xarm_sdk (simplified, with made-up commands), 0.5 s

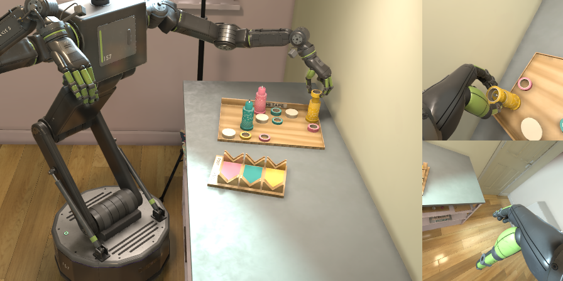R 375 -359 413, 0 0 -100, 100 0 0, 96, tips 15 -12 123, 21 106 124, 4 106 125, -13 107 122, -28 104 102. L 578 573 134, 1 0 -100, -98 -18 -1, 34, tips 15 -23 124, 23 -71 125, 6 -72 125, -10 -43 56, -22 -42 51. Base. Camera 1393 -1064 1081, -52 65 -56, 75 65 5
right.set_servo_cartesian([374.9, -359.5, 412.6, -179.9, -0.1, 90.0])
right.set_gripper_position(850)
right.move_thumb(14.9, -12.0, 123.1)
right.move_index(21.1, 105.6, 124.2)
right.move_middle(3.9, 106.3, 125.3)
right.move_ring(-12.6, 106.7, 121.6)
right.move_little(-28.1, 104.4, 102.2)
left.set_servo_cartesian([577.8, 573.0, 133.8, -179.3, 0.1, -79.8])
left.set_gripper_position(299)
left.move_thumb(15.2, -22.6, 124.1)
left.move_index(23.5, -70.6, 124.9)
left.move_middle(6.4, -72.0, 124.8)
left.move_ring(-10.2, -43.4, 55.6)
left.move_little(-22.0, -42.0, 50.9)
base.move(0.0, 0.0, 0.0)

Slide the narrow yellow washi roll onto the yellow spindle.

right.set_servo_cartesian([374.7, -359.6, 412.6, -180.0, -0.1, 90.0])
left.set_servo_cartesian([578.3, 572.5, 107.8, -179.3, 0.0, -79.8])
left.set_gripper_position(169)
left.move_thumb(15.2, -25.6, 124.1)
left.move_index(23.5, -69.6, 124.9)
left.move_middle(6.4, -70.0, 124.8)
left.move_ring(-10.3, -43.7, 55.3)
left.move_little(-21.6, -42.0, 50.9)
